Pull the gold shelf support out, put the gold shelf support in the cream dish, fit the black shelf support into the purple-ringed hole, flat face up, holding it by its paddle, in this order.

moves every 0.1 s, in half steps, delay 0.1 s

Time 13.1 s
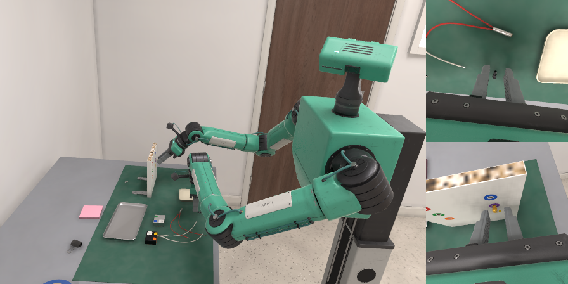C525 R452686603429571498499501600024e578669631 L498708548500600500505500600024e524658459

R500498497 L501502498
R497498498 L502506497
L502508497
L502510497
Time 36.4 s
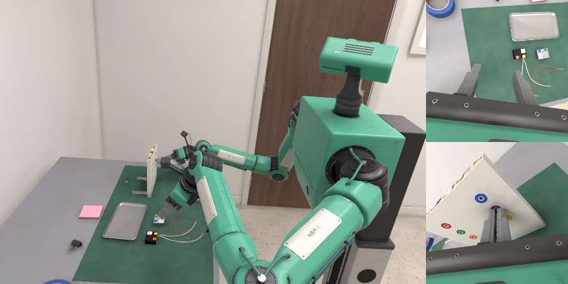C525 R450685602406527479499559581002e594688611 L476652467449583522532494595052e532623368

R500496500463500500500
R500496500462502501500
R500496500462502501500
R500496500463502500500
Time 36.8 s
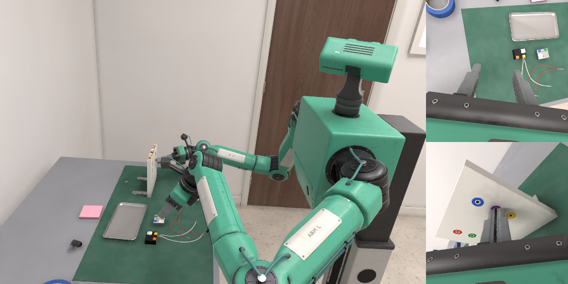C525 R450685601406521472499579561002e594688610 L476652467449583522532494595052e532623368

R500496500463500500500
R500496500462500501500
R500496500463502500500
R500496500463502500500
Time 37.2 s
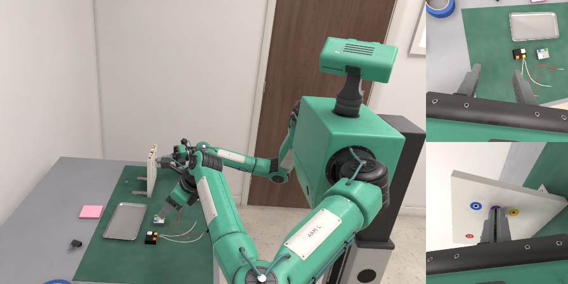C525 R450685601407512467499593537002e594690606 L476652467449583522532494595052e532623368

R500496500463502500500
R500496500464502501500
R502496501467502501500
R502498501473500500500
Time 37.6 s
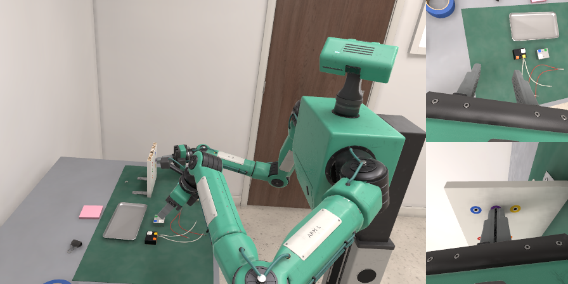C525 R450684601406504465499599512002e593693601 L476652467449583522532494595052e532623368

R500498503478500499500
R500498503487502500500
hold
hold
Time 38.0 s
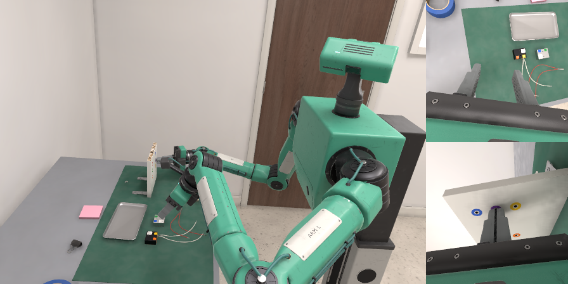C525 R450684601407499464500600498002e592694599 L476652467449583522532494595052e532623368

R499498502
R498498503
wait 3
R499498502
R500498503
hold
R500498503500500500524
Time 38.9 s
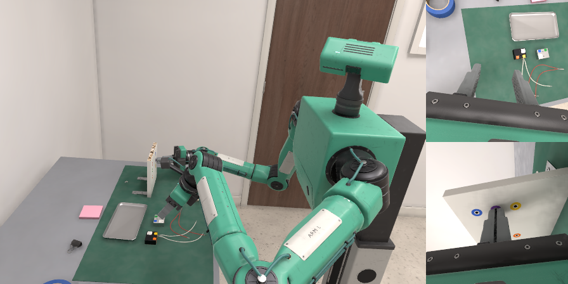C525 R450684601406499465500600498002e592694599 L476652467449583522532494595052e532623368

hold
hold
hold
R504498498
R511498498
